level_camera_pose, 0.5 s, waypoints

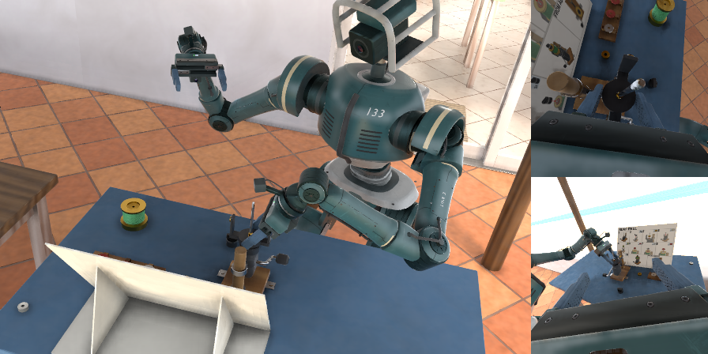R -115 621 1332, 25 18 -95, -97 -3 -26, 110. L 39 822 984, -56 81 15, 25 0 97, 57. Base. Camera 970, 5 56 83, 100 -9 0
R471655583525518405403497474110 L510706496444581515525500597057 B500500500

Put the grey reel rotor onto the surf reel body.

L510706496444581515525500597068
